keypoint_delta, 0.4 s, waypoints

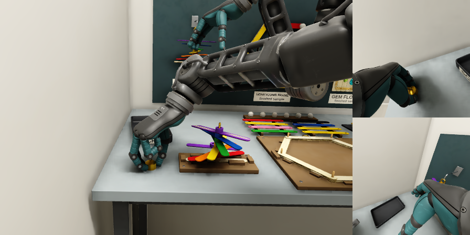R 88 32 798, -28 92 -27, -69 0 73, 96, tips 15 -12 123, 21 106 124, 4 106 125, -13 107 122. L -48 285 544, 1 100 0, 90 0 44, 19, tips 14 -30 124, 24 -64 125, 7 -64 125, -10 -43 56. Camera 300, 1 31 95, 100 -3 0

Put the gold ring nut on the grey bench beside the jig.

R500500500 L500479500522500510480501490t500512500i500488500m500488500r500501505
